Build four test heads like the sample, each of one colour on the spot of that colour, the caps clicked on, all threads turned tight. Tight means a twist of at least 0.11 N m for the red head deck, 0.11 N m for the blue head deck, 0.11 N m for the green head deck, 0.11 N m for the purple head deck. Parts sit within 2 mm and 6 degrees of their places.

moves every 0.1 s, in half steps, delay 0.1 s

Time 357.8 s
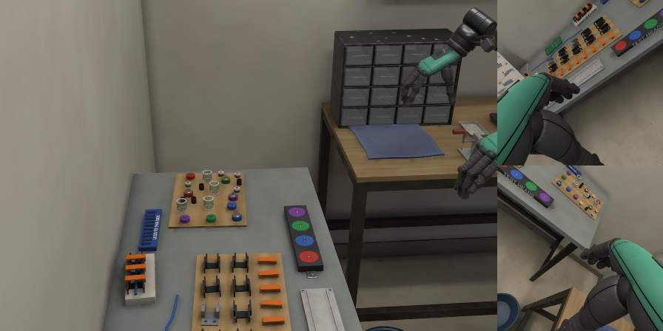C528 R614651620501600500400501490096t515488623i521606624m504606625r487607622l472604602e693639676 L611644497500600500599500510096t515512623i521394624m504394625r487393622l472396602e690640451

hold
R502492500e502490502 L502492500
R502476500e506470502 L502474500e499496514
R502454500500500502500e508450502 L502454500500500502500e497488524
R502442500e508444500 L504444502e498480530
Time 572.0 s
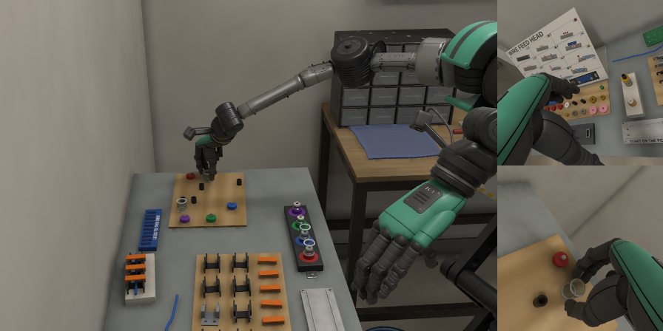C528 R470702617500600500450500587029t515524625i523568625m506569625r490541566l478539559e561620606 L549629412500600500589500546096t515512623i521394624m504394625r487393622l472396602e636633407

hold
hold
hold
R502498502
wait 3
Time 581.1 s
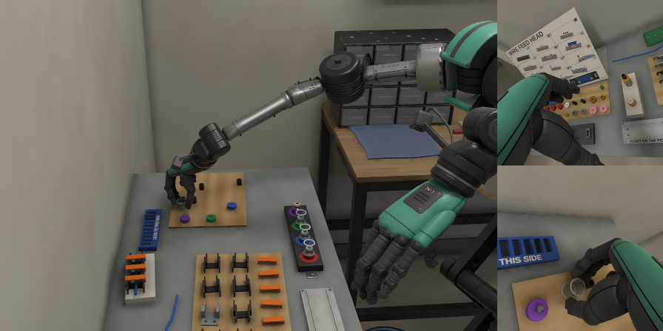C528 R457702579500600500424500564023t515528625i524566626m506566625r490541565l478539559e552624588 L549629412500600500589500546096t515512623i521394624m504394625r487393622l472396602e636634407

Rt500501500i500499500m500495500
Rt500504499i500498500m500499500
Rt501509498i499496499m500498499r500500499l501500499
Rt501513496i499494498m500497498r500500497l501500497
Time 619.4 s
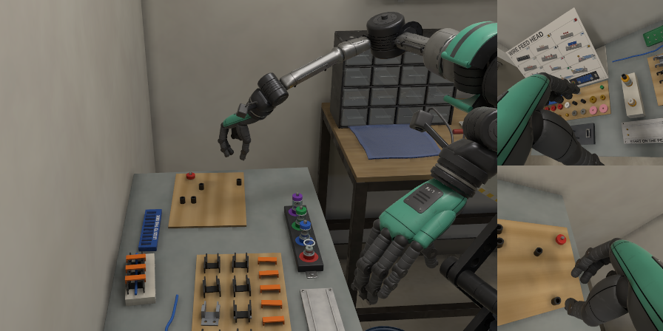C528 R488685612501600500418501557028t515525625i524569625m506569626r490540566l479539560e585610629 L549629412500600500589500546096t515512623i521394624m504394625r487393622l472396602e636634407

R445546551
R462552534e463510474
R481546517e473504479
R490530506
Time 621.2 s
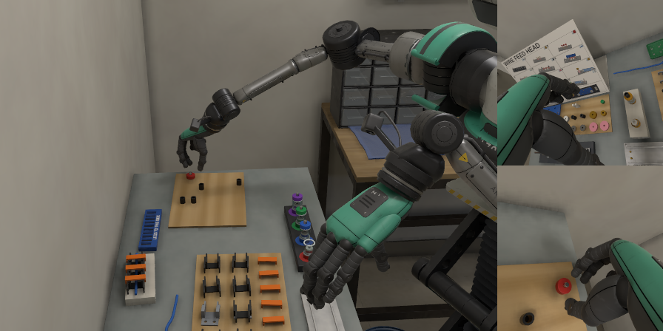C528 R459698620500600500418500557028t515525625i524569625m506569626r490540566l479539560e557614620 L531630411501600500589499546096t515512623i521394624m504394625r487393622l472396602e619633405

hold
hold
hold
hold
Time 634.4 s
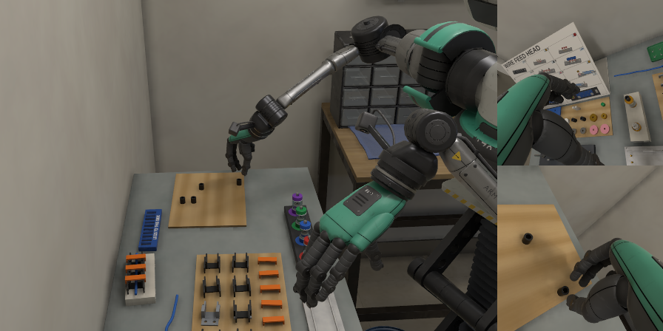C528 R492698612500600500436500577017t515531625i524563625m506563625r490540566l479539559e576614632 L531629411500600500589500546096t515512623i521394624m504394625r487393622l472396602e617633405

hold
hold
hold
R498512498
R498524498
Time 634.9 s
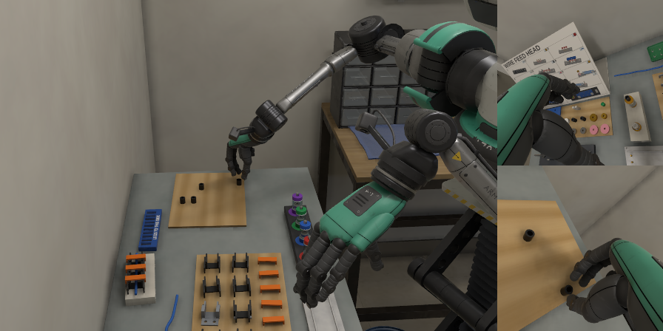C528 R492700612500600500436500577017t515531625i524563625m506563625r490540566l479539559e575614632 L531629411500600500589500546096t515512623i521394624m504394625r487393622l472396602e617633405

R498526498
R500518500
hold
R502502500
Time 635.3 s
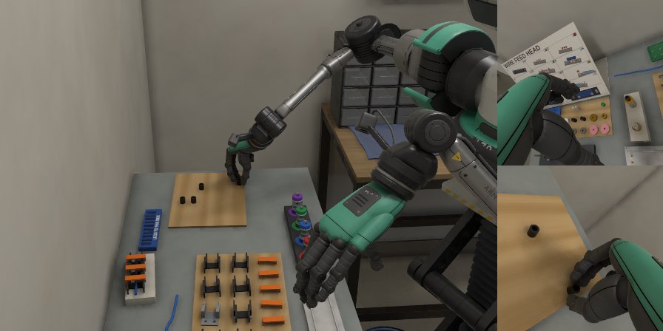C528 R492704612500600500436500577017t515531625i524563625m506563625r490540566l479539559e572614631 L530629411500600500589500546096t515512623i521394624m504394625r487393622l472396602e617633405

hold
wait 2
Rt500507500i500495500m500495500
hold
Rt500507500i500494500m500495500
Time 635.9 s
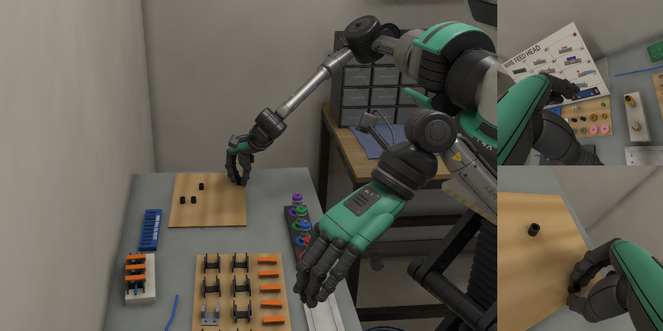C528 R492705612500600500436500577015t515532625i524562626m506562625r490540566l479539559e572614630 L531629411500600500589500546096t515512623i521394624m504394625r487393622l472396602e617633405

Rt500502500m500495500
Ri500499500m500497500
Rt501507498i499497499m500499499
Rt502511496i499496498m500498498r500500497l500500498
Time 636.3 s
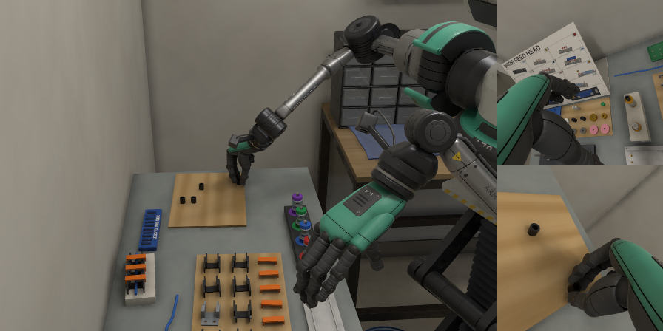C528 R492705612500600500436500577007t514535625i524558626m506557626r490540566l479539559e572614630 L531629411500600500589500546096t515512623i521394624m504394625r487393622l472396602e617633405

Rt501508498i499497499m500499499l501500497
R500490500t501506498i499496499m500498499r500500497
R500472500m500497499r500500497l501501498
R504448492l500501498
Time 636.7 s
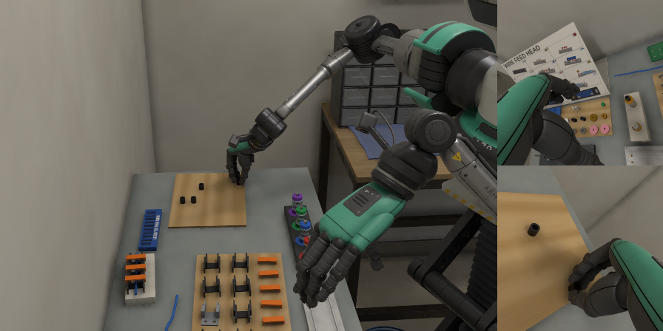C528 R492704612500600500436500577006t514537625i524559626m506558626r490540563l479539557e573614631 L531629411500600500589500546096t515512623i521394624m504394625r487393622l472396602e617633405

R511428479r500501498
R520422457r500501498l500501499
R533426434t501507498m499497498l500501499
R542442412t501508498i499495498r500501498l500501498
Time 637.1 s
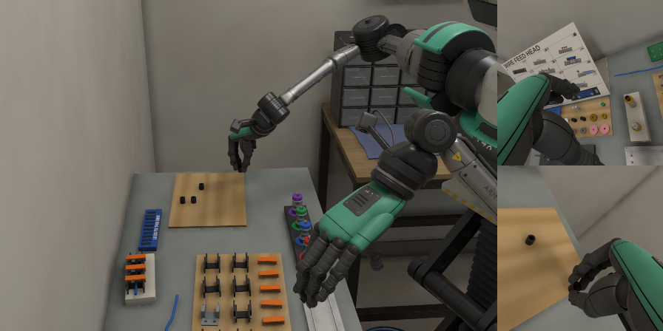C528 R494692608500600500436500577006t514537624i524558626m507558626r490541560l479540555e578613633 L531629411500600500589500546096t515512623i521394624m504394625r487393622l472396602e617633405

R547460401r500501498
R549478393t502508498m500497499
R551488391
R553494391
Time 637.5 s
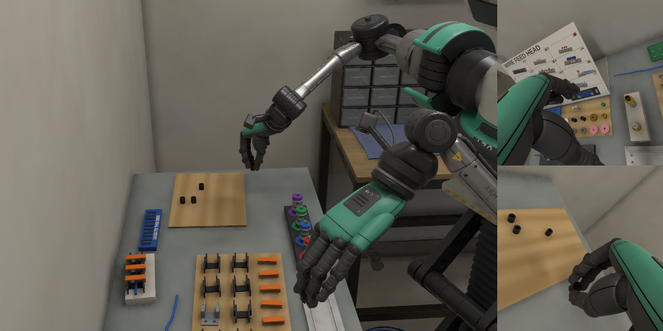C528 R503683589499600500436500577005t514537625i524558626m506557625r490542558l478541553e575612631 L531629411500600500589500546096t515512623i521394624m504394625r487393622l472396602e617633405

R553500391
R551502391
R551500391
R551500391e408490423
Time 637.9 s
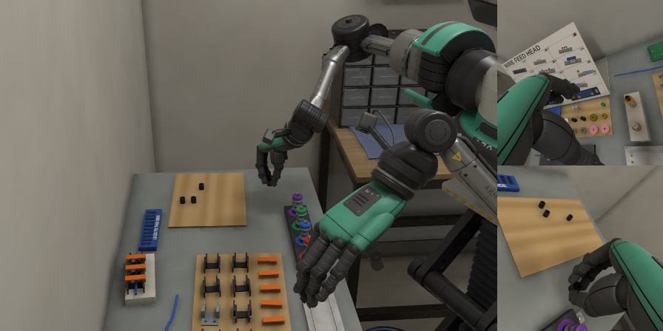C528 R513682568499600500436499577005t514538625i524558626m506557625r490542558l478541553e561611624 L531629411500600500589500546096t515512623i521394624m504394625r487393622l472396602e617633405

R553500391e409490410
R551502393
R551506393
R547508401e436500389
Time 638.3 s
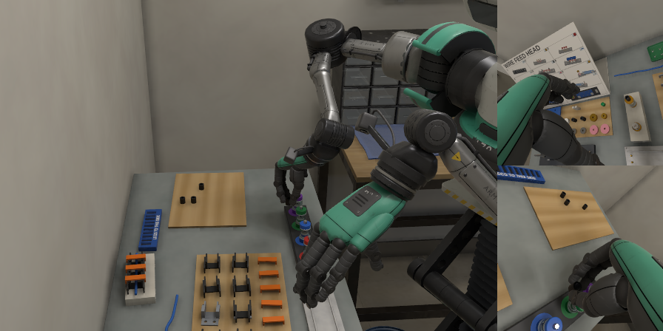C528 R523682546499600500436499577005t514538625i524558626m506557625r490542558l478541553e543610607 L531629411500600500589500546096t515512623i521394624m504394625r487393622l472396602e617634405

R542510414e450490392
R531512436e466480414
R520516461e481488439
R509514482e490494470
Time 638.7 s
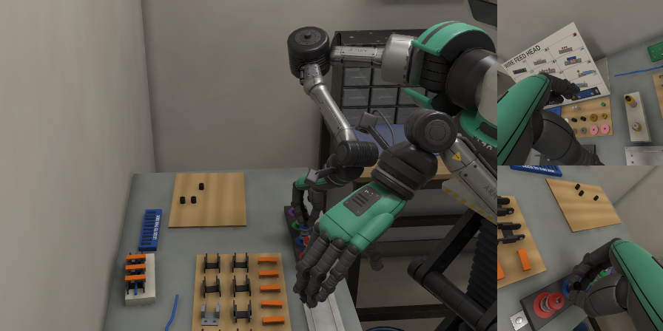C528 R531684528499600500436499577005t514538625i524558626m506557625r490542558l478541553e532609586 L531629411500600500589500546096t515512623i521394624m504394625r487393622l472396602e617633405

Re497498488
hold
R500498500
hold
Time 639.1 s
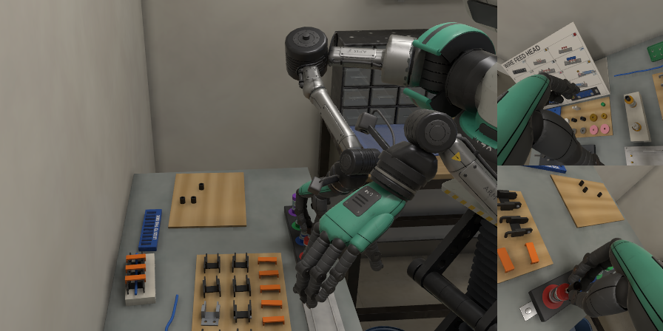C528 R532686526500600500436500577005t514538625i524558626m506557625r490542558l478541553e531608582 L530629411500600500589500546096t515512623i521394624m504394625r487393622l472396602e617634405

hold
R502502498
R502506496498500500500
hold
R500502498
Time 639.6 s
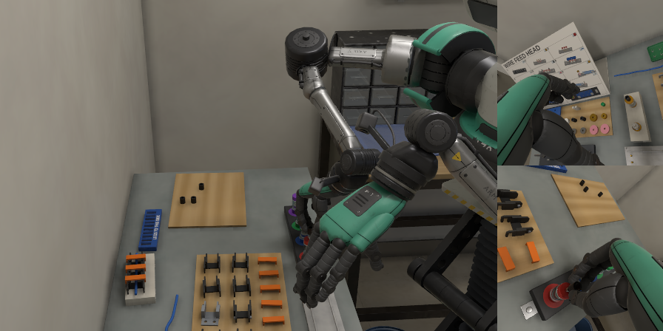C528 R532687525500600500436500577005t514538625i524558626m506557625r490542558l478541553e531608582 L531629411500600500589500546096t515512623i521394624m504394625r487393622l472396602e617634405

R500502500
R500504500
R500508500
R502508500
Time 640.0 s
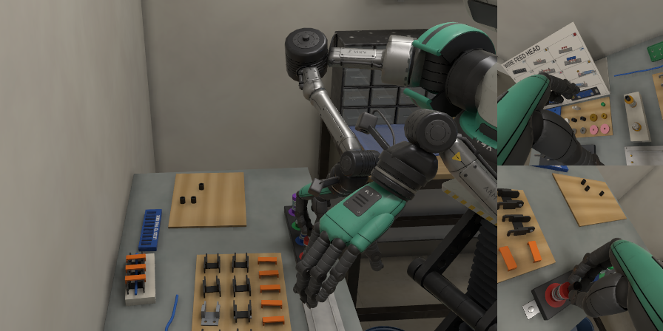C528 R532687525500600499436500577005t514538625i524558626m506557625r490542558l478541553e530608582 L531629411500600500589500546096t515512623i521394624m504394625r487393622l472396602e617634405

R502510500
R500508500500500502500
R500506500
hold
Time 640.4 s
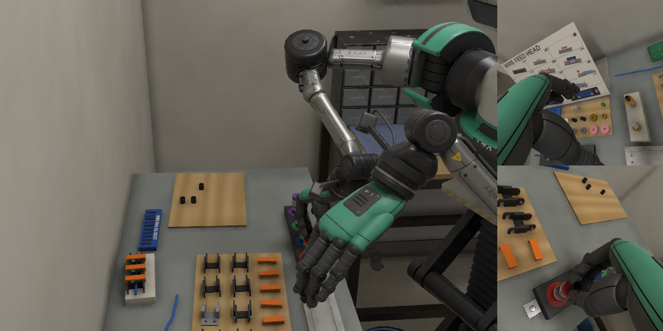C528 R532689525499600499436500577005t514538625i524558626m506557625r490542558l478541553e530609581 L531629411500600500589500546096t515512623i521394624m504394625r487393622l472396602e617634405

hold
Rt501505498i499496499m500498499r500500499
R500498500500502500500t500502500i500499500m500499500
Rt500499500i500501500m500501500r500500501
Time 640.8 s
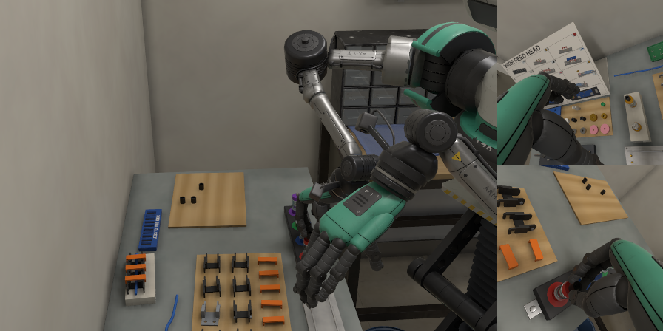C528 R532689525499600499436500577005t514537624i524558626m506558625r490542558l478541553e530610581 L531629411500600500589500546096t515512623i521394624m504394625r487393622l472396602e617634405

Rt500499500i500501500m500501500r500500501
R500496500t500498500i500502500m500502500
R500490500t500498500i500502500m500503500
R498476502t500494500i500505500m500505500r500500501l500500501
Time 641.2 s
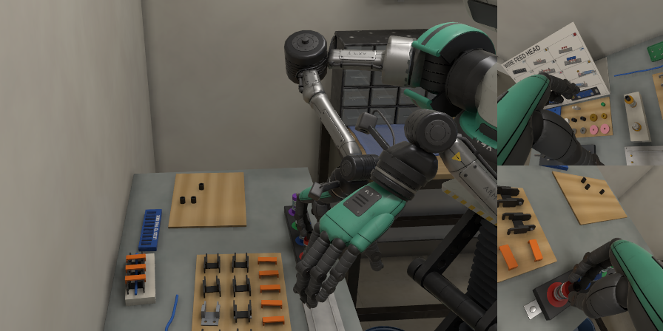C528 R532689525499600499436500577010t514535625i524560626m506559625r490542558l478541553e530609581 L531629411500600500589500546096t515512623i521394624m504394625r487393622l472396602e617634405

R494466508500498500500t501495500i500503500m500503500r500500502
R478466531t501497500l501497503
R457472556r500500502l501498504
R438482577i499499500r500500502l500499502
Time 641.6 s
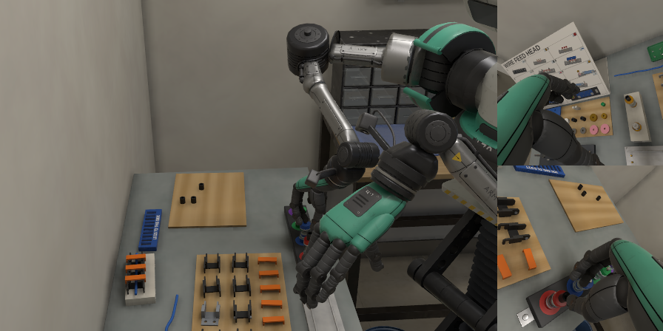C528 R529683529499600499436500577018t515531625i524564626m506563625r490542560l479539555e532607585 L531629411500600500589500546096t515512623i521394624m504394625r487393622l472396602e617634405

R430488586r500500502l500500502
R426494590r500500502l500500502
R426496590r500500502
R426498590502500500500r500500502l500500502
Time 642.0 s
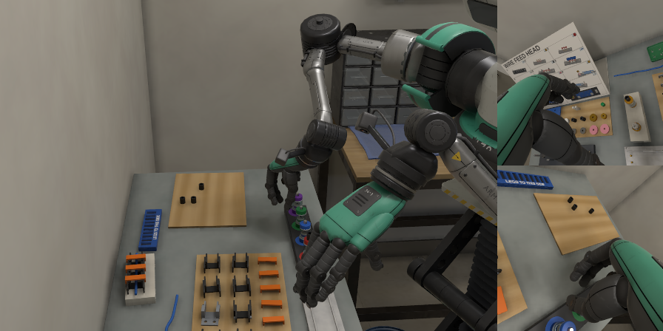C528 R515681546500600499436501577017t515530625i523563626m506563625r490542563l478539558e541606604 L531629411500600500589500546096t515512623i521394624m504394625r487393622l472396602e617634405

R428498590
R428498590r500499501
R426500590
R426500590r500499501
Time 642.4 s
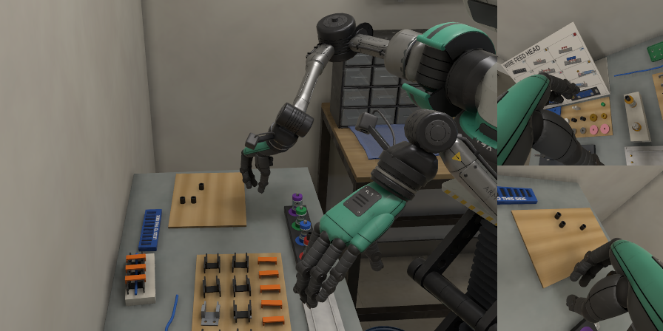C528 R501681564500600499436501577017t515530625i523563626m506563625r490541565l478539559e552609618 L531629411500600500589500546096t515512623i521394624m504394625r487393622l472396602e617634405

R426500590
R426500590
R426504590
R428512588
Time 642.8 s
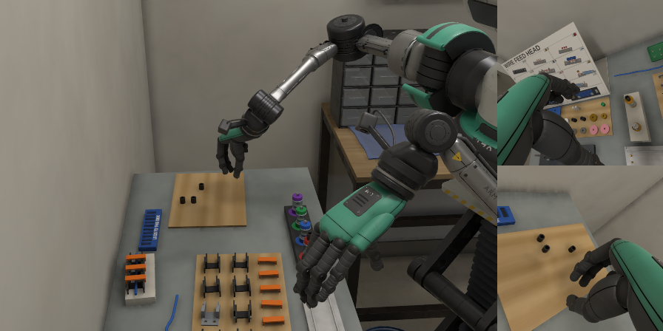C528 R486681582500600499436501577017t515530625i523563626m506563625r490541566l478539559e559610623 L531629411500600500589500546096t515512623i521394624m504394625r487393622l472396602e617634405

R430522586
R432538580
R438552571
R455564552502500500500
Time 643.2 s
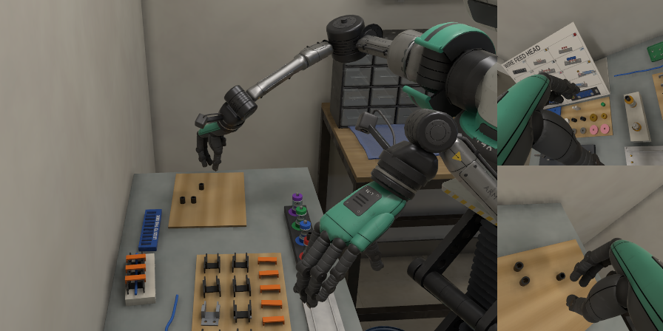C528 R472687600500600499436501577017t515530625i523563626m506563625r490541566l478539559e559611623 L531629411500600500589500546096t515512623i521394624m504394625r487393622l472396602e617634405

R472566531
R487554513e475500479
R496538502
R498516498
